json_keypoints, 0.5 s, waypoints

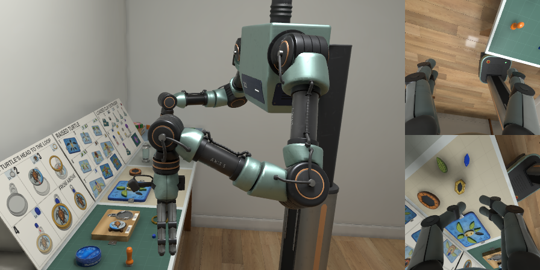R 370 -434 124, 0 0 -100, -77 64 0, 24, tips 0 -21 145, 12 20 147, -12 20 146. L 409 344 187, 0 0 -100, 0 -100 0, 126, tips 0 75 145, 12 -74 147, -12 -74 147. Base. Camera 445 1086 615, -15 -96 -26, -99 14 4
{"right": {"points": [369.9, -433.6, 244.3, 386.6, -447.7, 124.4, 352.9, -419.9, 124.3], "thumb": [0.0, -20.7, 145.2], "index": [11.5, 20.2, 146.7], "middle": [-11.5, 19.9, 146.4]}, "left": {"points": [409.1, 343.8, 307.3, 408.8, 270.6, 187.4, 408.8, 416.7, 187.2], "thumb": [0.0, 75.1, 145.4], "index": [11.5, -74.1, 146.5], "middle": [-11.5, -74.1, 146.5]}, "base": [0.0, 0.0, 0.000]}

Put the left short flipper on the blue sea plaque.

{"right": {"points": [369.7, -432.1, 245.1, 386.1, -446.5, 125.1, 352.7, -418.8, 125.1], "thumb": [0.0, -20.6, 145.3], "index": [11.5, 20.0, 146.9], "middle": [-11.5, 19.3, 146.3]}, "left": {"points": [408.6, 345.0, 307.1, 408.3, 271.8, 187.2, 408.4, 417.9, 187.0]}, "base": [-34.6, -56.0, 0.085]}
